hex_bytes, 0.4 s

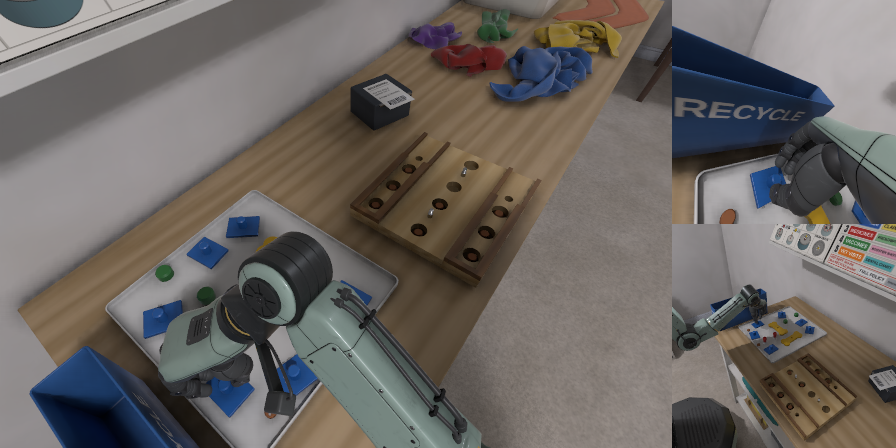R -178 521 144, 0 100 0, -100 0 -7, 24, tips 19 34 149, 31 78 150, 8 78 150, -13 49 80. Base. Camera 573, -2 78 63, 100 3 0

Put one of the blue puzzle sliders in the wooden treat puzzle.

7FD8018B1800800800C94800800800800800800800800800800800800800800800
